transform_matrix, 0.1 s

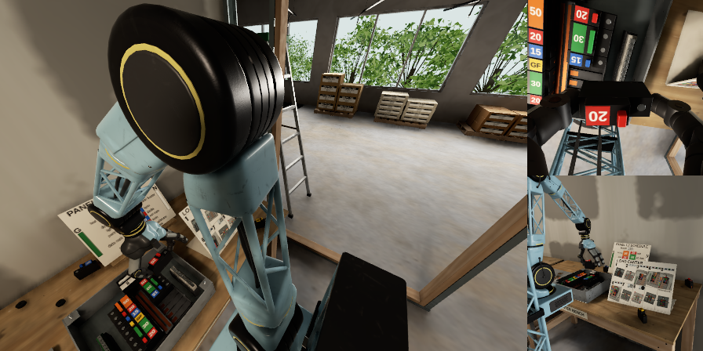R 487 33 237, 1 -7 -100, 19 -98 7, 69, tips 0 -47 176, 30 94 176, 0 45 178, -30 95 176. Base. Camera -13 128 836, 44 -70 -56, -84 -54 0
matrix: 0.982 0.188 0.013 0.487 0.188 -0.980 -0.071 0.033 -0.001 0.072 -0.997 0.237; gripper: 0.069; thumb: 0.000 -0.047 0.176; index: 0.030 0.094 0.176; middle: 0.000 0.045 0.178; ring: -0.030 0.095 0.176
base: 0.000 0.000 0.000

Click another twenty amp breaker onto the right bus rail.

matrix: 0.995 0.100 0.006 0.465 0.100 -0.992 -0.072 0.064 -0.001 0.072 -0.997 0.183; gripper: 0.054; thumb: 0.000 -0.018 0.169; middle: 0.000 0.002 0.165
